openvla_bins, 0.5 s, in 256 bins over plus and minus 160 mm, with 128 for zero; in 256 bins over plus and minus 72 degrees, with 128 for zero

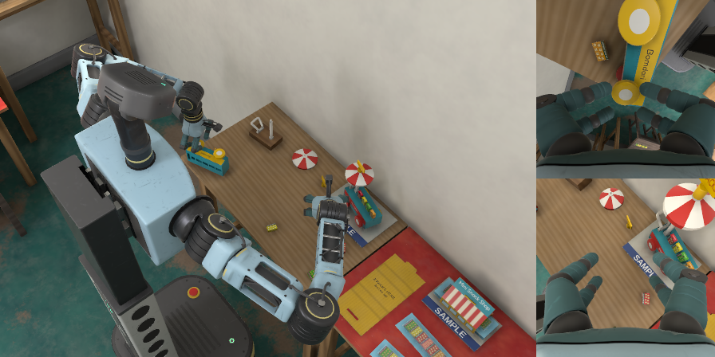R 161 72 1699, 2 -8 100, 100 0 -2, 70, tips 19 -43 131, 19 43 131, -19 43 131, -19 -43 131. L -224 -110 1931, 1 58 81, -36 76 -54, 29, tips 19 23 109, 19 -23 109, -19 -22 109, -19 22 109. Base. Camera 1578, -2 -58 -81

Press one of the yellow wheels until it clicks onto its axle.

128 128 128 128 128 128 160 128 128 128 128 128 128 128 128 128 128 128 128 128 127 127 128 128 128 69 128 126 128 128 131 127 128 131 127 128 125 127 128 128 128
